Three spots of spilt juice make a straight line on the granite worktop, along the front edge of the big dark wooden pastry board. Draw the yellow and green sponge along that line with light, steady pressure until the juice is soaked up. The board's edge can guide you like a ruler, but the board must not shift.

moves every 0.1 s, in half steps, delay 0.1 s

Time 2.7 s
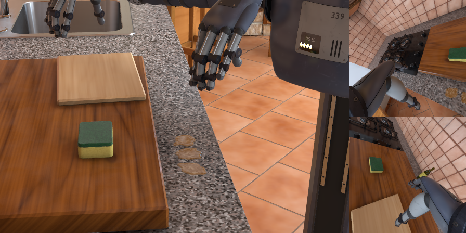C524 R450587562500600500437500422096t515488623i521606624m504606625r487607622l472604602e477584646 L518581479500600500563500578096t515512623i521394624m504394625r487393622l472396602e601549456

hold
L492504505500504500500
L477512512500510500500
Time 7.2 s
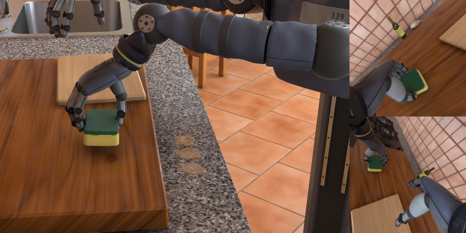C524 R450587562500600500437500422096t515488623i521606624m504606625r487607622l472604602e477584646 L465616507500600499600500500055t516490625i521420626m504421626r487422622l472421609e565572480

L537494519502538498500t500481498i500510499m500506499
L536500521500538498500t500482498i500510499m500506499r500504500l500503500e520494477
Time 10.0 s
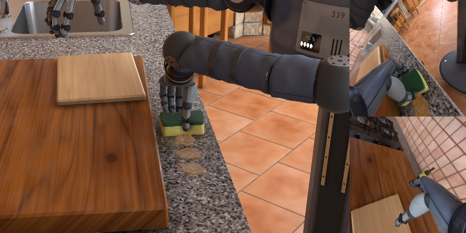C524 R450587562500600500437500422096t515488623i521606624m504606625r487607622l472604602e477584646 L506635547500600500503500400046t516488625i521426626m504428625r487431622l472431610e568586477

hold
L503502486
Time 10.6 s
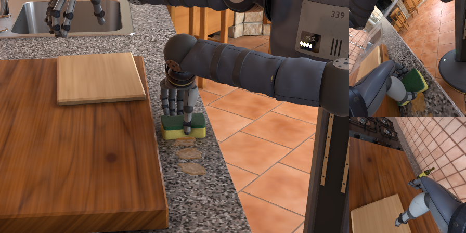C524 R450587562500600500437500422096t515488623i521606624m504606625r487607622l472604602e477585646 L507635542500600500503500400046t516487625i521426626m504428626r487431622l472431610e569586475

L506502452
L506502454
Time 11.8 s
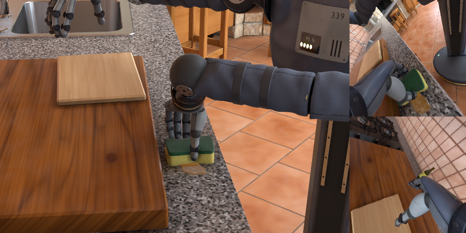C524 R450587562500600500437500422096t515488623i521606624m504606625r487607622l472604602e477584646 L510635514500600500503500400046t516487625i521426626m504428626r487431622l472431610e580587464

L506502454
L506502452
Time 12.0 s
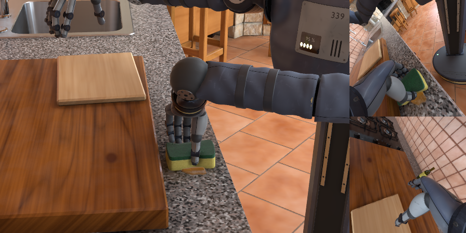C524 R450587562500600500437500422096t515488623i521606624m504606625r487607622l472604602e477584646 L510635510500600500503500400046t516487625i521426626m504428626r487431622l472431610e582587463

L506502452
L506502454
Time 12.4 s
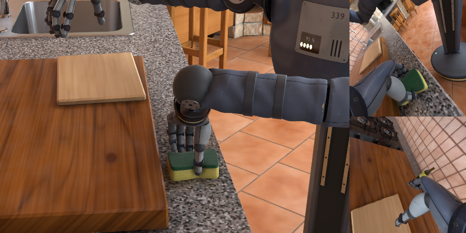C524 R450587562500600500437500422096t515488623i521606624m504606625r487607622l472604602e477584646 L511635500500600500503500400046t516487625i521426626m504428626r487431622l472431610e585587461

L506504454e509492493
L505504460
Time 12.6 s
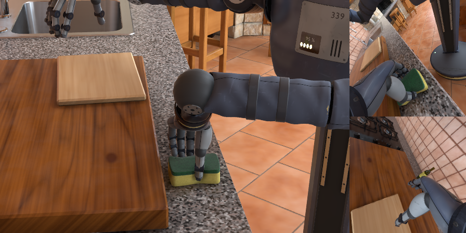C524 R450587562500600500437500422096t515488623i521606624m504606625r487607622l472604602e477584646 L511635495500600500503500400046t516487625i521426626m504428626r487431622l472431610e585587461

L504502468
L504502480
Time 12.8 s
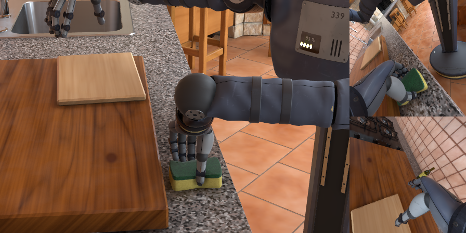C524 R450587562500600500437500422096t515488623i521606624m504606625r487607622l472604602e477584646 L512635492500600500503500400045t516487625i521426626m504428626r487431622l472431610e586586460

hold
L500502494
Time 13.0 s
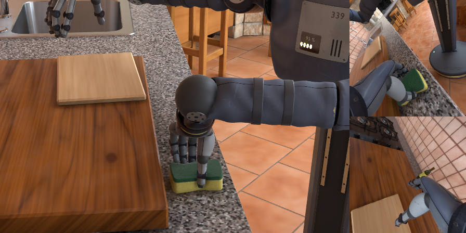C524 R450587562500600500437500422096t515488623i521606624m504606625r487607622l472604602e477584646 L512635491500600500503500400045t516487625i521426626m504428626r487431622l472431610e587586460

hold
L500498498
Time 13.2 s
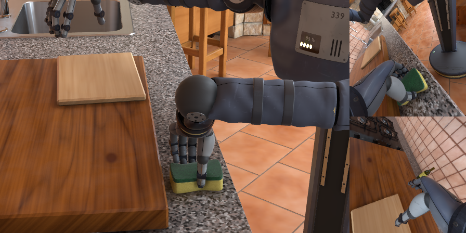C524 R450587562500600500437500422096t515488623i521606624m504606625r487607622l472604602e477584646 L512635490500600500503500400045t516487625i521426626m504428626r487431622l472431610e586586460

L500484504
L499466512
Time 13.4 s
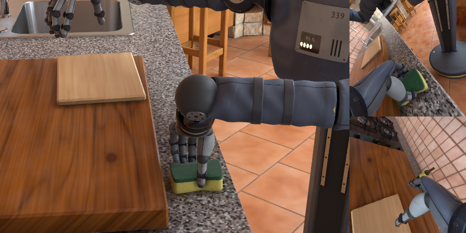C524 R450587562500600500437500422096t515488623i521606624m504606625r487607622l472604602e477584646 L512635491500600500503500400046t516487625i521426626m504428626r487431622l472431610e586586460

L498436524
L495418534500498500500
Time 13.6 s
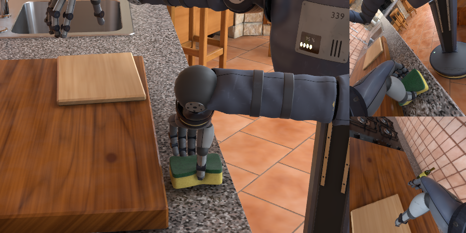C524 R450587562500600500437500422096t515488623i521606624m504606625r487607622l472604602e477584646 L512630492500600500503500400046t516487625i521426626m504428626r487431622l472431610e586585460

L483424533500486500500e492456503
L470446526500474500500
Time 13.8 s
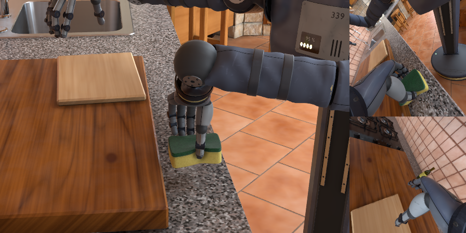C524 R450587562500600500437500422096t515488623i521606624m504606625r487607622l472604602e477584646 L511621496500600500505500400046t516487625i521426626m504428626r487431622l472431610e585581460

L463470517500466500500
L459490509500464500500
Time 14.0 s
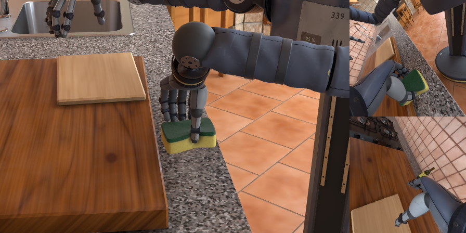C524 R450587562500600500437500422096t515488623i521606624m504606625r487607622l472604602e477584646 L507615499500600500516500401046t516487625i521426626m504428626r487431622l472431610e584576461

L459498505502464500500
L459500505500462500500
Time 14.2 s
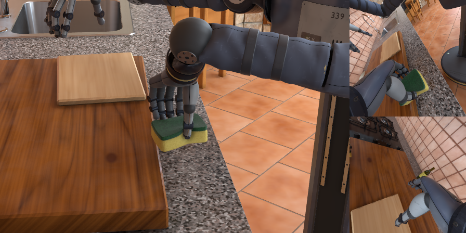C524 R450587562500600500437500422096t515488623i521606624m504606625r487607622l472604602e477584646 L502615499501600500530500405046t516487625i521426626m504428626r487431622l472431610e583575462

L459500507500462502500
L459500507500464502500e496486506
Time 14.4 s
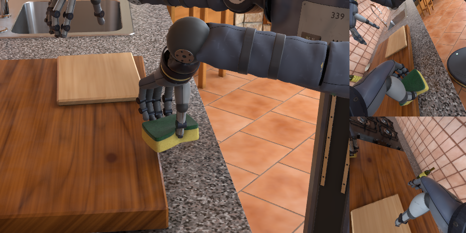C524 R450587562500600500437500422096t515488623i521606624m504606625r487607622l472604602e477584646 L498615500501600500544500410046t516487625i521426626m504428626r487431622l472431610e582575462

L461500505500464500500
L461498505500464500500
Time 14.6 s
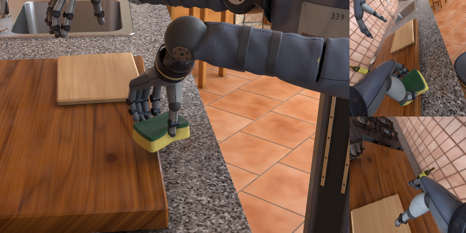C524 R450587562500600500437500422096t515488623i521606624m504606625r487607622l472604602e477584646 L493615501501600500556500417046t516487625i521426626m504428626r487431622l472431610e581573463

L459500507500464502500
L459500507500462502500
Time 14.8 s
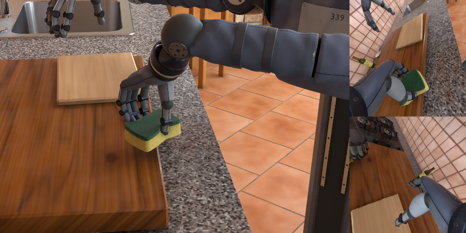C524 R450587562500600500437500422096t515488623i521606624m504606625r487607622l472604602e477584646 L489615502501600500567500426046t516487625i521426626m504428626r487431622l472431610e579572464

L459498507500462502500
L459500507500464500500
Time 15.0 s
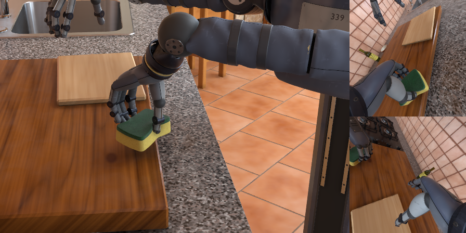C524 R450587562500600500437500422096t515488623i521606624m504606625r487607622l472604602e477584646 L484615502500600500577500437046t516487625i521426626m504428626r487431622l472431610e578571466

L459500505500464500500e482474521
L461500507498464502500e480472523
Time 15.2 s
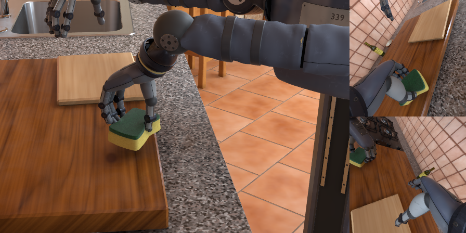C524 R450587562500600500437500422096t515488623i521606624m504606625r487607622l472604602e477584646 L479615503501600501585500448046t516487625i521426626m504428626r487431622l472431610e576569468

L461500507498464502500e476492524
L461500505500462500500e472502528
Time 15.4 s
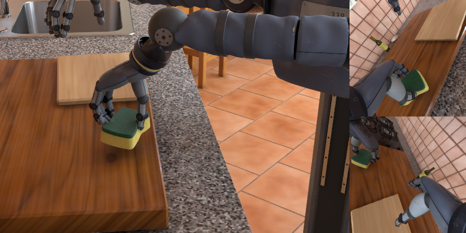C524 R450587562500600500437500422096t515488623i521606624m504606625r487607622l472604602e477584646 L475615504500600500592500460046t516487625i521426626m504428626r487431622l472431610e573566471

L459500505500462500500e474506530
L459502507500464502500e469506534
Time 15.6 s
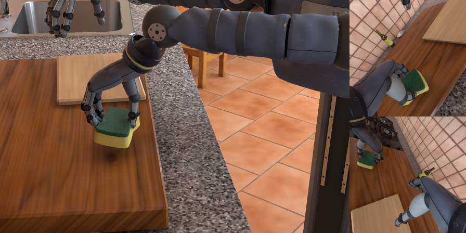C524 R450587562500600500437500422096t515488623i521606624m504606625r487607622l472604602e477584646 L470615504501600500597500474046t516487625i521426626m504428626r487431622l472431610e571566474

L459512507500464502500e471510536
L463524505500466500500e471518538
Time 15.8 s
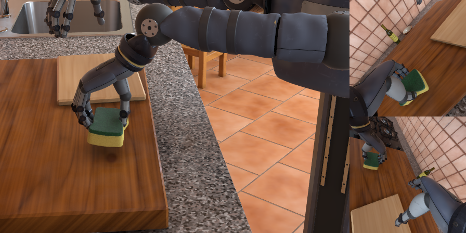C524 R450587562500600500437500422096t515488623i521606624m504606625r487607622l472604602e477584646 L466616505500600500599500488046t516487625i521426626m504428626r487431622l472431610e567567477

L478534504500478500500e478520526
L492538503e491522509
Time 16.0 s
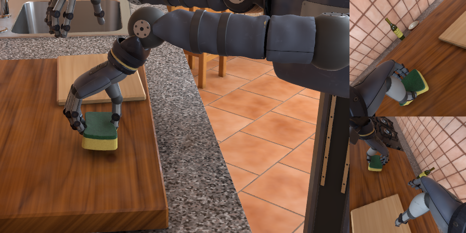C524 R450587562500600500437500422096t515488623i521606624m504606625r487607622l472604602e477584646 L462619506500600501600500500046t516487625i521426626m504428626r487431622l472431610e564569482

L498524500500498500500
hold
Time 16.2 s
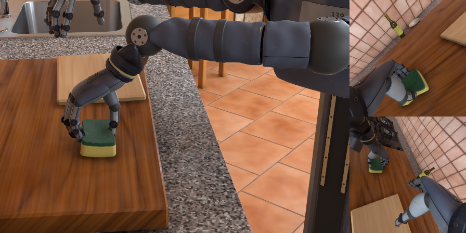C524 R450587562500600500437500422096t515488623i521606624m504606625r487607622l472604602e477584646 L461623506500600501600500502046t516487625i521426626m504428626r487431622l472431610e563571483

L502500500498500502500
hold
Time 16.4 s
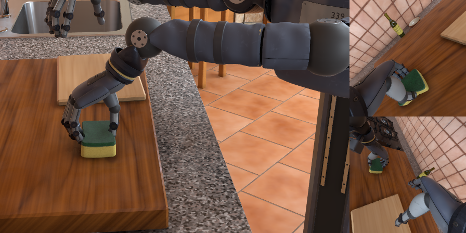C524 R450587562500600500437500422096t515488623i521606624m504606625r487607622l472604602e477584646 L461623506500600500600500502046t516487625i521426626m504428626r487431622l472431610e563572483

L500500498500500500500
L500500498
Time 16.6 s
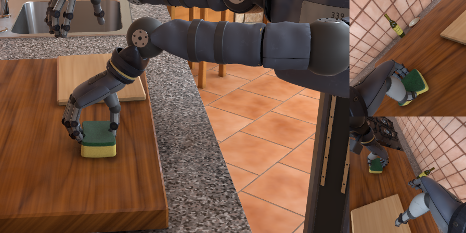C524 R450587562500600500437500422096t515488623i521606624m504606625r487607622l472604602e477584646 L461623506500600500600500502046t516487625i521426626m504428626r487431622l472431610e563572483

hold
Lt499494500i500502500m500501500r501502500
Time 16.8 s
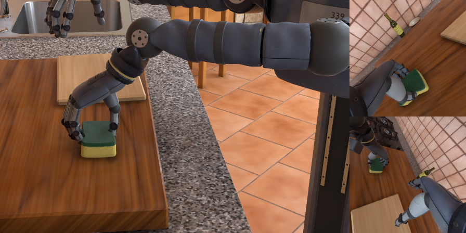C524 R450587562500600500437500422096t515488623i521606624m504606625r487607622l472604602e477584646 L461623506500600500600500502046t516487625i521426626m504428626r487431622l472431610e563572483

Lt499500501i500495501m500494501r500494501l499493501
Lt499511501i500484501m500481501r500483502l500482500
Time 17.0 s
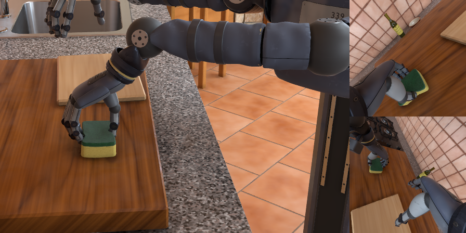C524 R450587562500600500437500422096t515488623i521606624m504606625r487607622l472604602e477584646 L461623506500600500600500502047t516488625i521426626m504427626r487431622l472431610e563572483

Lt499518500i500477500m500475500r500470499l499474497
Lt499516498i500482499r501475498l500479495
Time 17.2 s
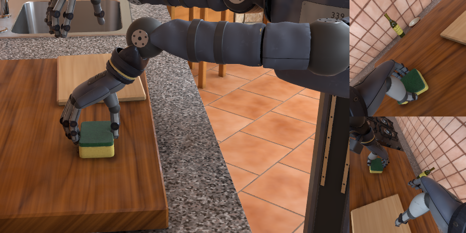C524 R450587562500600500437500422096t515488623i521606624m504606625r487607622l472604602e477584646 L461623506500600500600500502065t515495626i521415627m504415627r487419624l472418610e563572483

Li500489498m500489498l501487495
L500496500t500502499r500495499l501494497
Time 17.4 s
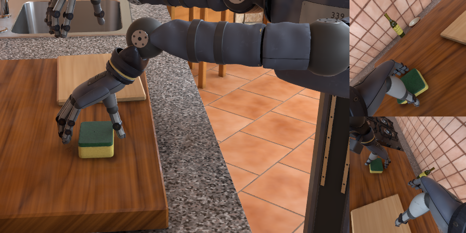C524 R450587562500600500437500422096t515488623i521606624m504606625r487607622l472604602e477584646 L461623506500600500600500502089t515507625i521402626m504402626r488401622l471403606e563572483

L502482500
L502464500
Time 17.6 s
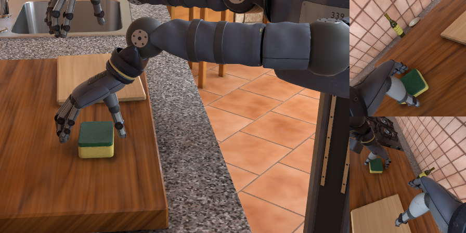C524 R450587562500600500437500422096t515488623i521606624m504606625r487607622l472604602e477584646 L461622506500600500600500502093t515507624i521400625m504399625r488398621l473402605e563572483

L500436500
L500414500
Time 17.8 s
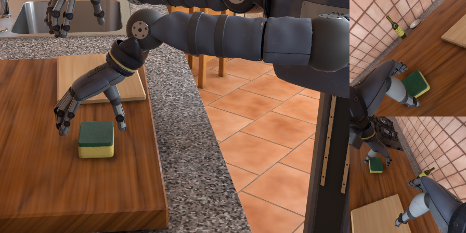C524 R450587562500600500437500422096t515488623i521606624m504606625r487607622l472604602e477584646 L461617505500600500600500502093t515507624i521399625m504399625r487398621l473402605e563570483

L500404502
L502408502e499450516
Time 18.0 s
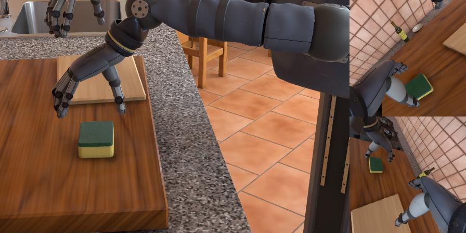C524 R450587562500600500437500422096t515488623i521606624m504606625r487607622l472604602e477584646 L461607506500600500600500502093t515507624i521399625m504399625r487398621l473402605e563566484

L502430500e499460514
L500454498e497476512
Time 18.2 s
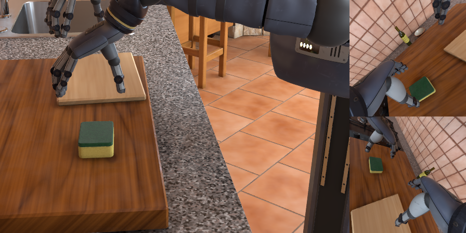C524 R450587562500600500437500422096t515488623i521606624m504606625r487607622l472604602e477584646 L461597506500600500600500502093t515507624i521399625m504399625r487398621l473402605e563560485

L500478498
L500494500
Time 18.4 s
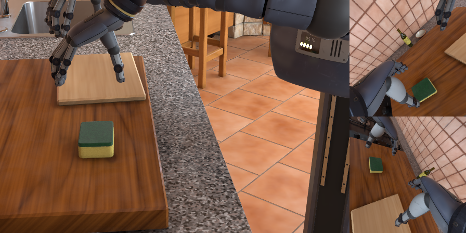C524 R450587562500600500437500422096t515488623i521606624m504606625r487607622l472604602e477584646 L461593506500600500600500502093t515507624i521399625m504399625r487398621l473402605e563557487

hold
hold
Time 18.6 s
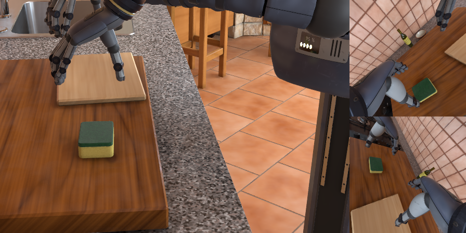C524 R450587562500600500437500422096t515488623i521606624m504606625r487607622l472604602e477584646 L461593506500600500600500502093t515507624i521399625m504399625r487398621l473402605e563557487

hold
hold
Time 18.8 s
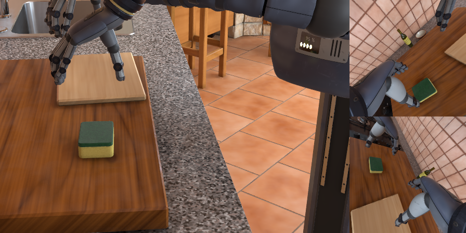C524 R450587562500600500437500422096t515488623i521606624m504606625r487607622l472604602e477584646 L461593506500600500600500502093t515507624i521399625m504399625r487398621l473402605e563557487

hold
hold
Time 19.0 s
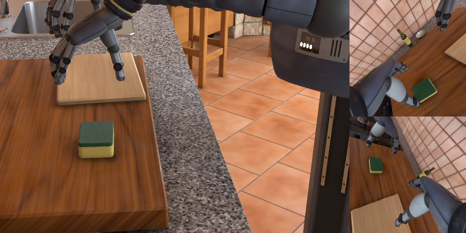C524 R450587562500600500437500422096t515488623i521606624m504606625r487607622l472604602e477584646 L461593506500600500600500502093t515507624i521399625m504399625r487398621l473402605e563557487

hold
hold
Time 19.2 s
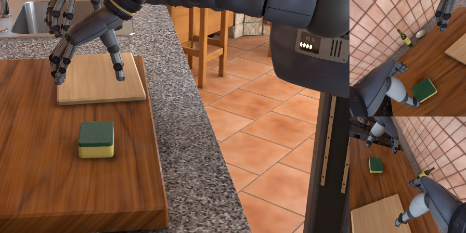C524 R450587562500600500437500422096t515488623i521606624m504606625r487607622l472604602e477584646 L461593506500600500600500502093t515507624i521399625m504399625r487398621l473402605e563557487

hold
hold
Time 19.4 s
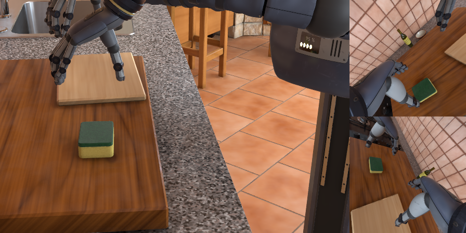C524 R450587562500600500437500422096t515488623i521606624m504606625r487607622l472604602e477584646 L461593506500600500600500502093t515507624i521399625m504399625r487398621l473402605e563557487

hold
hold
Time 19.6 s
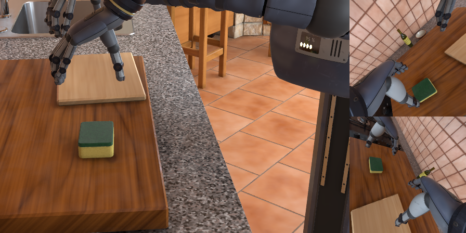C524 R450587562500600500437500422096t515488623i521606624m504606625r487607622l472604602e477584646 L461593506500600500600500502093t515507624i521399625m504399625r487398621l473402605e563557487

hold
hold
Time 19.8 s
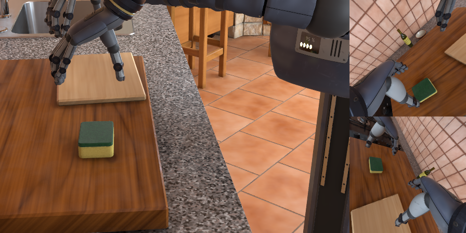C524 R450587562500600500437500422096t515488623i521606624m504606625r487607622l472604602e477584646 L461593506500600500600500502093t515507624i521399625m504399625r487398621l473402605e563557487

done
